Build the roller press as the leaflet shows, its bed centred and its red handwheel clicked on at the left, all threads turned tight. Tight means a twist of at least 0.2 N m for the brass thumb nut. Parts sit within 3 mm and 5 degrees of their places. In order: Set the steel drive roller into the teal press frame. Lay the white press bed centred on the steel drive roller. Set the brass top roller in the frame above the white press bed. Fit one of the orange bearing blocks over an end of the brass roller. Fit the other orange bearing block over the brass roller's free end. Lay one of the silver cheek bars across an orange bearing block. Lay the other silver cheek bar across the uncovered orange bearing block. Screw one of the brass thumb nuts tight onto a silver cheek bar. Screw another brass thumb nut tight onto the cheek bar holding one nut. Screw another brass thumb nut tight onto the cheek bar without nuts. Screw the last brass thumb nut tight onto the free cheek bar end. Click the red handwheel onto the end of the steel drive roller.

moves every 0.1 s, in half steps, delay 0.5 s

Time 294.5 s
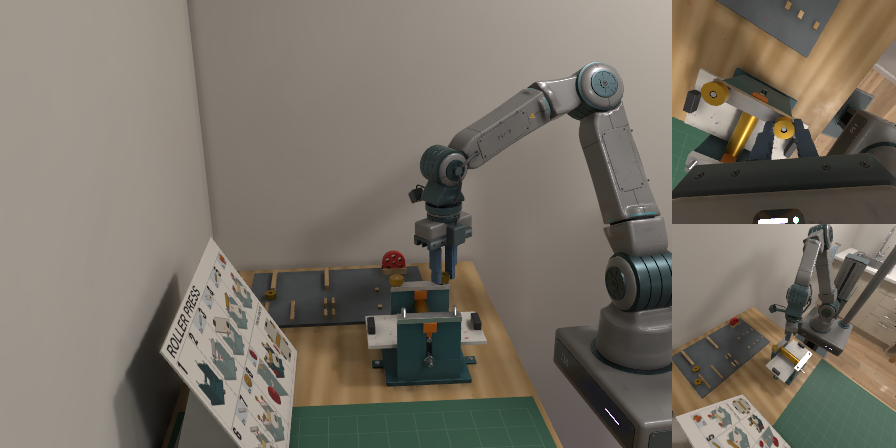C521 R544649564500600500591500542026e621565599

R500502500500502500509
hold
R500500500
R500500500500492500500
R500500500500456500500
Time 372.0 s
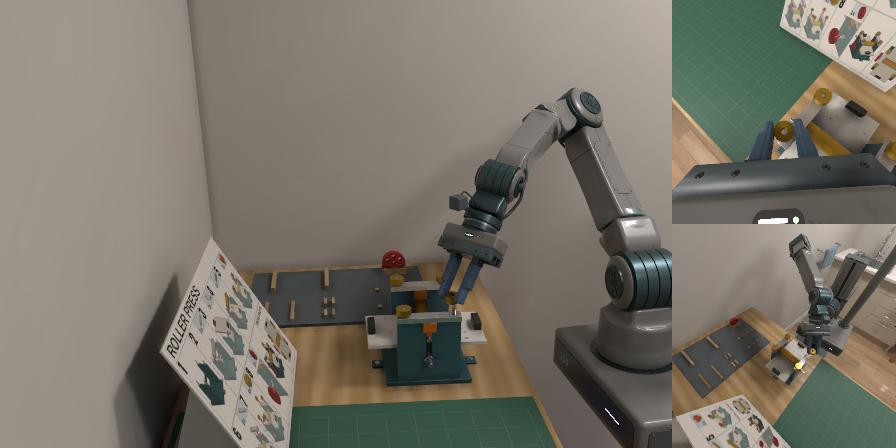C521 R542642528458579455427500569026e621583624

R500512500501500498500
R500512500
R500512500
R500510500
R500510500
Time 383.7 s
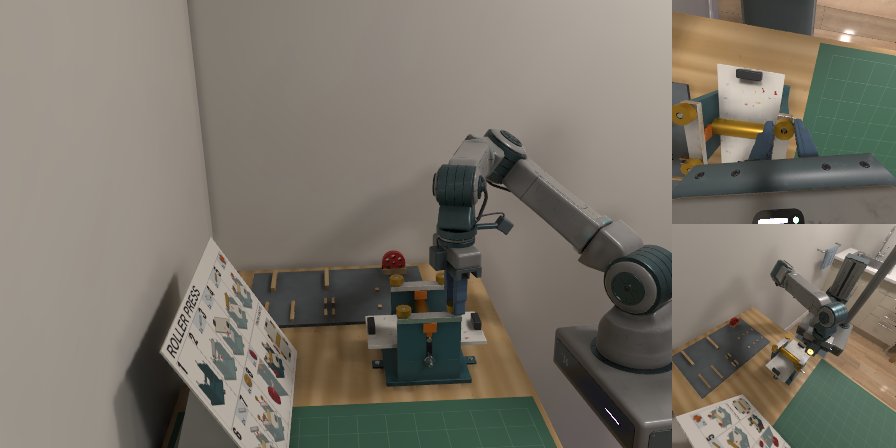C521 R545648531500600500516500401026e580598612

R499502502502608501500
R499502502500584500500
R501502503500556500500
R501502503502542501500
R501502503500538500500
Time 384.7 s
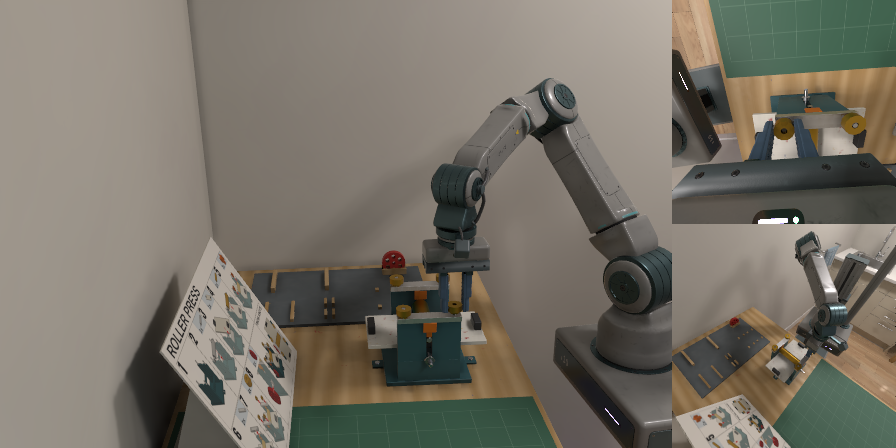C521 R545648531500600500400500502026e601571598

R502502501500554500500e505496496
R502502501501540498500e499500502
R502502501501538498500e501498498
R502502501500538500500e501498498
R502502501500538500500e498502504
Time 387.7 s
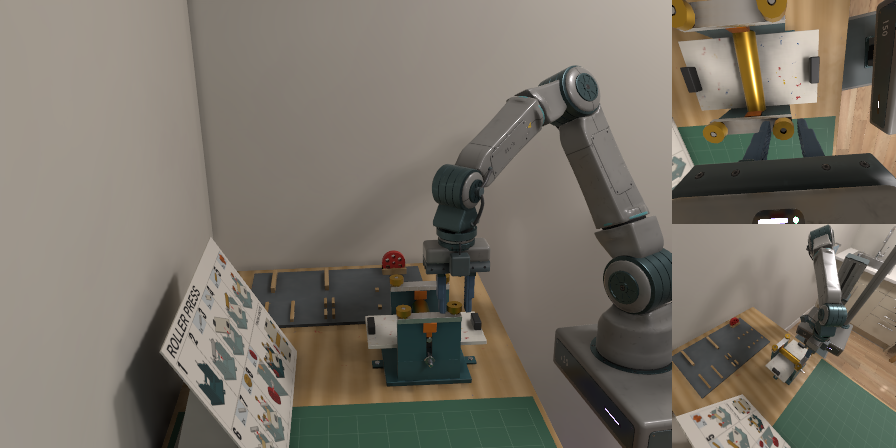C521 R545649531499600500600501504035e607565590

R500500500500388500500
R500500500500390500500e449564538
R499500502500390500500
R499500502500388500500
R500500500500388500500e455562519
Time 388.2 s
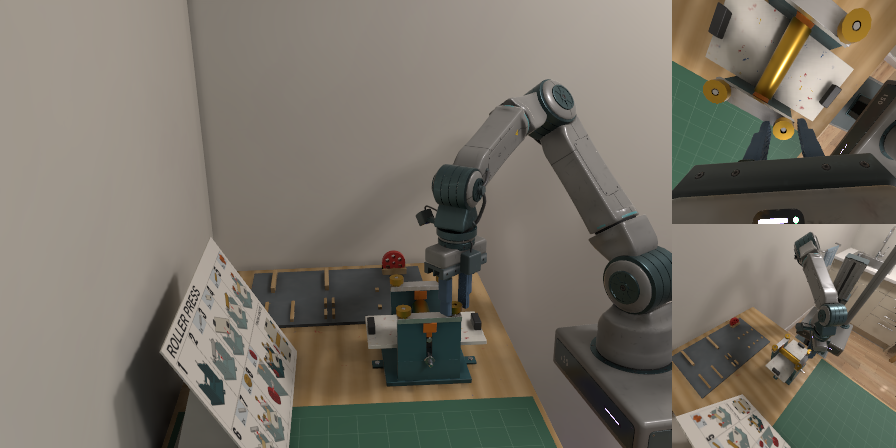C521 R545649531499600500564500577035e595577603

R500500500500388500500
R500500500500394500500e458562511
R500500500502420501500
R500500500502446501500
R500500500500460500500
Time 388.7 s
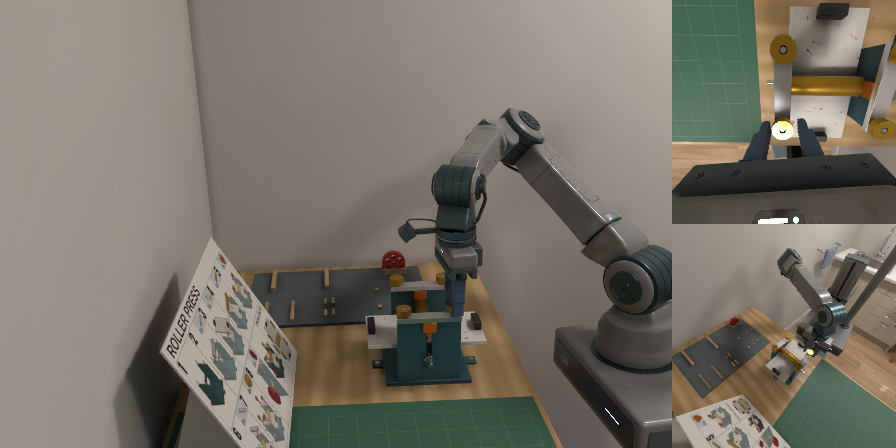C521 R545649531499600500467500594035e583594612

R500500500500464500500
R500500500500464500500
R501500498501458498500e496504498
R500500500501434498500e498500499
R500500500500406500500e500498500
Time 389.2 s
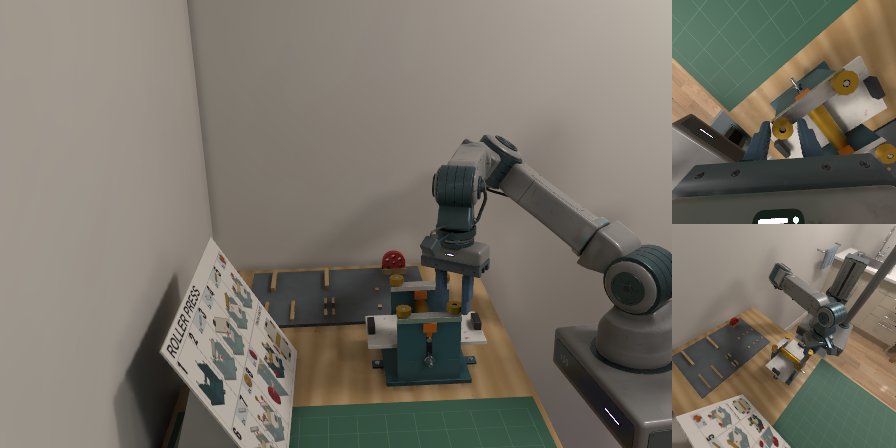C521 R545649531499600500413499550035e577603613

R500500500500390500500e504494500
R500500500500388500500e500502500
R500500500500388500500e497506501
R500500500500388500500e500498500
R500500500500388500500e504492500
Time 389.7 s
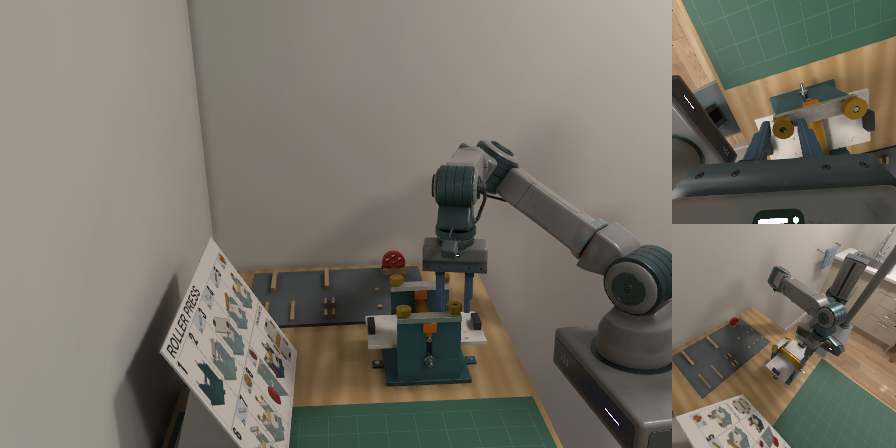C521 R545649531500600500400500509035e575606613

R500500500500388500500e497504501
R500500500500388500500e497506501
R500500500500388500500e501498498
R502498501502388501500e496504498
R500500500500388500500
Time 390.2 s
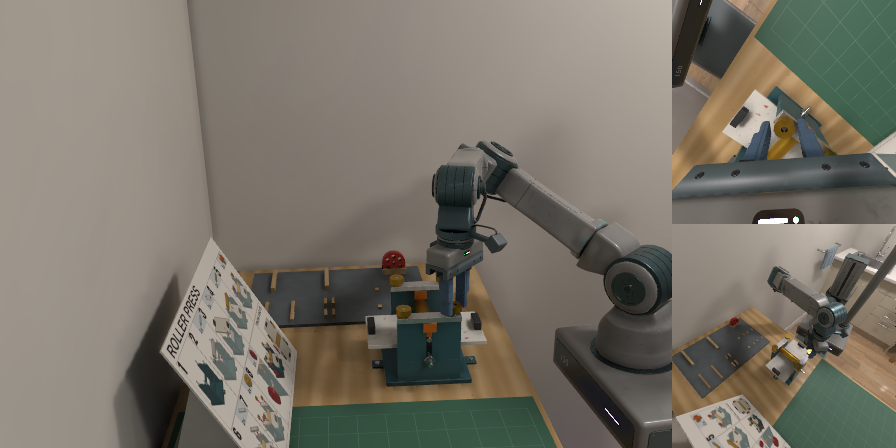C521 R545649531500600500440500420035e575606613

R500500500500388500500
R499500502500396500500
R500500500502434501500
hold
R500500500500496500500
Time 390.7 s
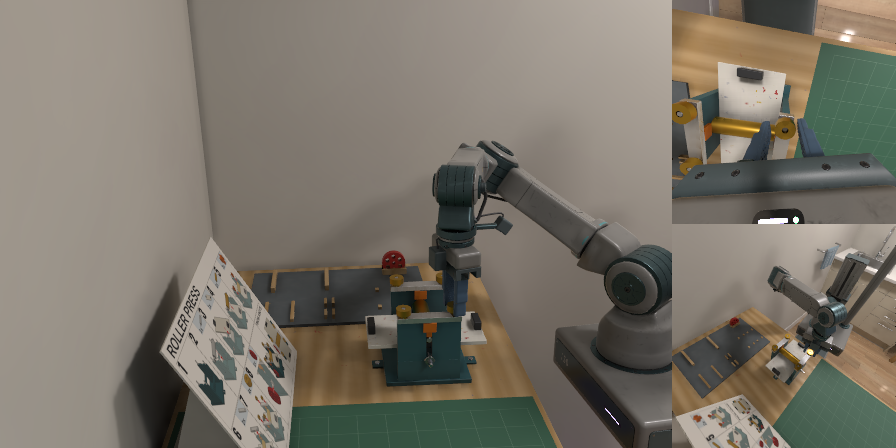C521 R545649531499600500537500407035e575606614

hold
R500500500500500500480
hold
hold
hold
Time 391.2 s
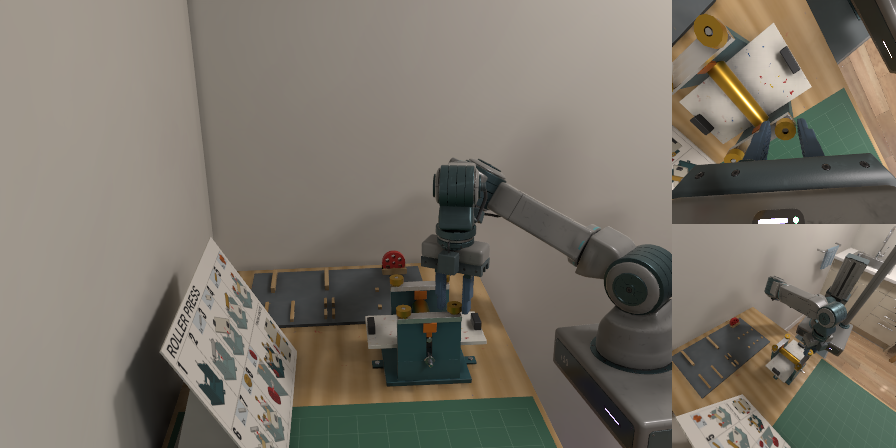C521 R545649531499600500589501454035e569616613

hold
hold
R497500501500546500500
R497500501500592500500
R498500499500612500500e552414501
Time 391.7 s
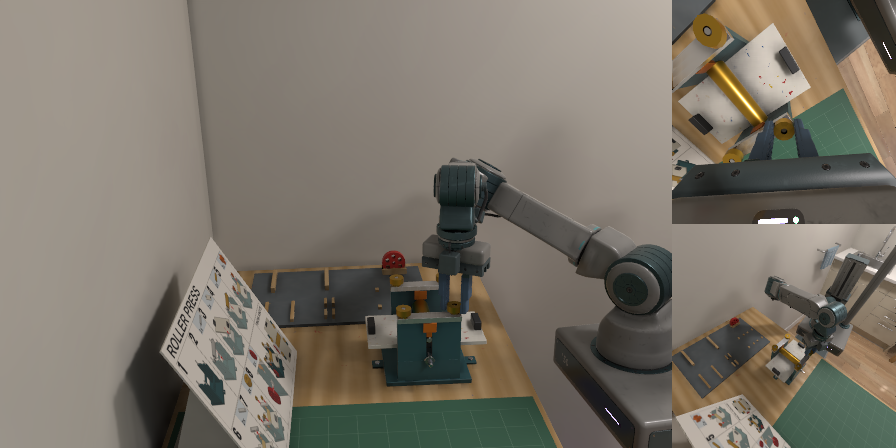C521 R545649531500600500589500454026e569616613

R497500501500614500500
R497500501500614500500
R497500501500614500500
R497500501500614500500
R497500501500614500500e537448482
R499500502500614500500
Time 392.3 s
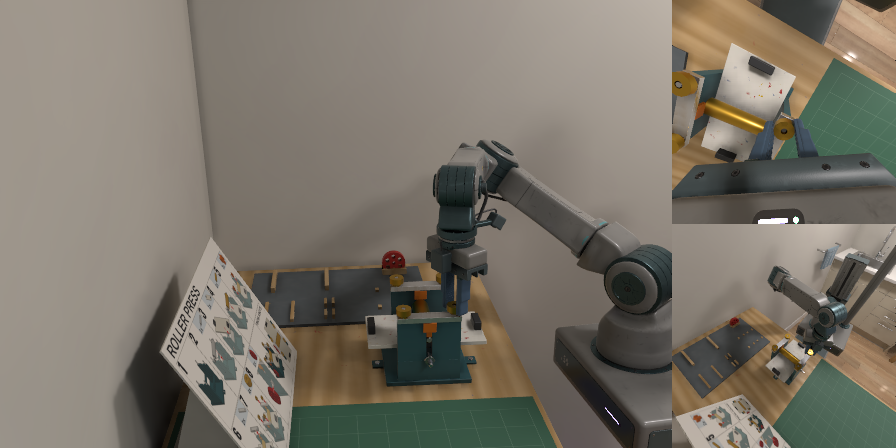C521 R545649531500600500545500411026e575606613

R499500502500614500500
R499502502502614501500
R499502502502614501500
R499502502500614500500
R501502503500608500500
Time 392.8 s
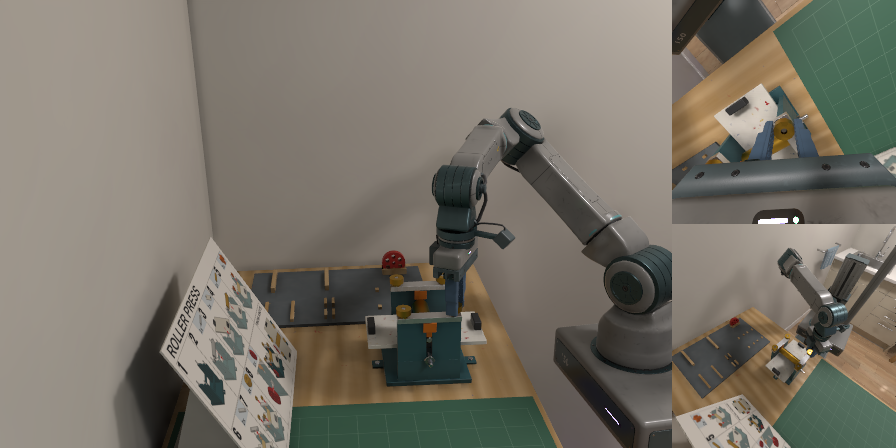C521 R545649531500600500438500421026e588586608

R501502503503582499500
R501502503503556499500
R501502503501542498500
R501502503500538500500
R501502503500538500500
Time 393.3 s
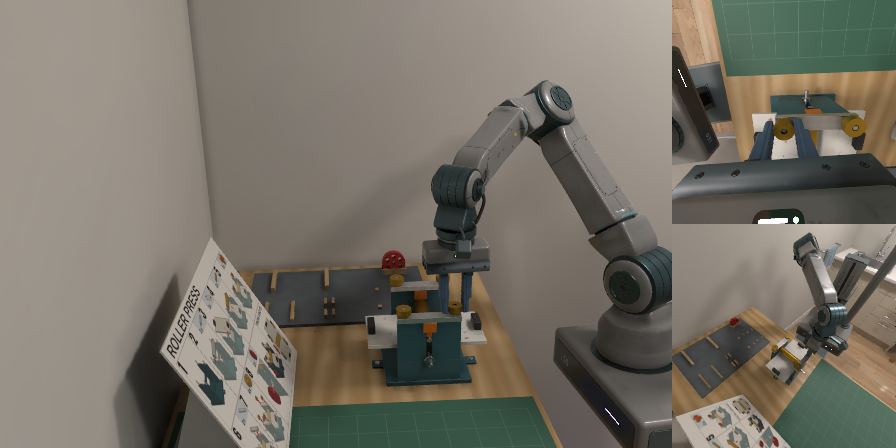C521 R545649531500600499400500502026e598574600

R501502503501538498500e508492490
R502502501501538498500
R504502502500538500500e501498498
R504502502500538500500e497504505
R504502502501538498500
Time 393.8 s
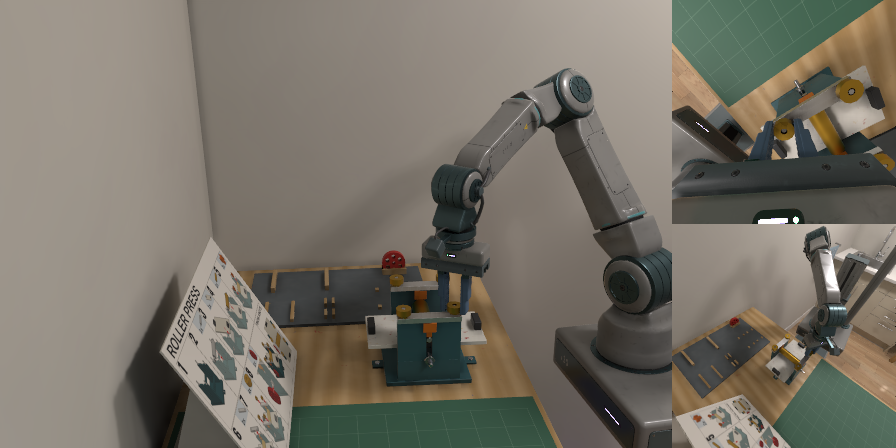C521 R544649531499600500412500548026e605566592

R504502502501538498500e501500498
R504502502501542498500e498502504
R504502502501568498500e497500501
R504502502501596498500e501498498
R504502502501608498500e502498496
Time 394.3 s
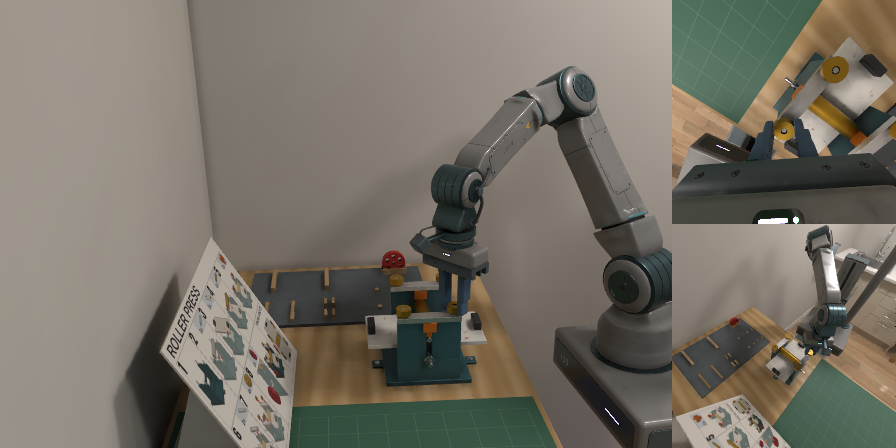C521 R544649531499600500436500577026e606565590

R504502502501612498500e499502502
R504502500500614500500e494504506
R503502499500614500500e495504504
R503502499501612498500e498500499
R503502499501612498500e501500498
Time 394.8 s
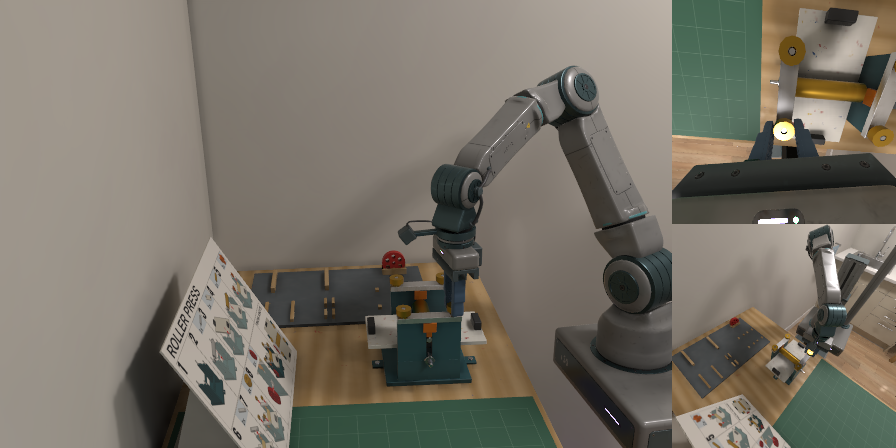C521 R544649531499600500499500600026e606565590

R503502499500614500500e501498498
R503502499500606500500e502498496
R501502498498566499500
R501502498498526499500
hold
